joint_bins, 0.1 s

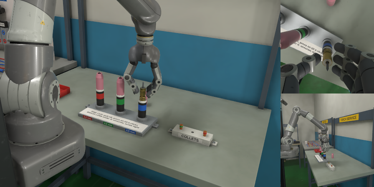R joints -37 17 -39 117 -2 60 25, 512 15 149, 0 0 -100, 62 -78 0, 27, tips 0 -27 176, 30 24 178, 0 24 178, -30 23 178. Torso joints 717. Camera -243 -601 570, 70 58 -41, 65 -76 3

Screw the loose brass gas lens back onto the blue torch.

135 127 136 128 125 127 92 46 128 128 128 128 128 128 128 128 128 128 128 128 128
